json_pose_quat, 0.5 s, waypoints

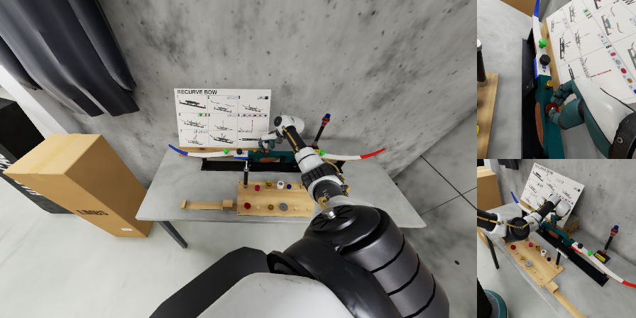R 499 -537 139, -1 1 -100, 93 36 -1, 14, tips 16 34 122, 24 62 125, 6 63 124, -10 43 56, -22 42 51. Base. Head -34 47. Camera 57 -51 756, 56 -38 -73, -57 -82 0
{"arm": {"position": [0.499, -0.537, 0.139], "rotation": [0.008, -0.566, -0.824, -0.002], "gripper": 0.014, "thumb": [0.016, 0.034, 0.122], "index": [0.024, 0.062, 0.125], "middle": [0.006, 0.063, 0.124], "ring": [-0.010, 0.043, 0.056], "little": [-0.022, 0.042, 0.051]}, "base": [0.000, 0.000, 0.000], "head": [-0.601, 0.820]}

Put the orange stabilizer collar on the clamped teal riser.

{"arm": {"position": [0.498, -0.537, 0.134], "rotation": [0.009, -0.566, -0.824, -0.001], "gripper": 0.015, "thumb": [0.016, 0.033, 0.122], "index": [0.024, 0.064, 0.125], "middle": [0.006, 0.065, 0.124], "little": [-0.021, 0.041, 0.051]}}
